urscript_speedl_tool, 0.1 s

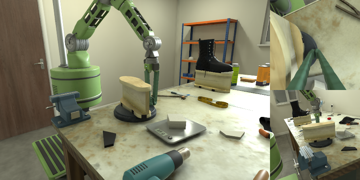R 90 320 916, 0 100 -1, 89 0 45, 0. Camera 374, 0 26 96, 100 1 0

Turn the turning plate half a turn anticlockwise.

speedl(in_tool([0.045, 0.006, 0.000, -0.03, 0.00, -0.46]), a=5)
rq_move(255)
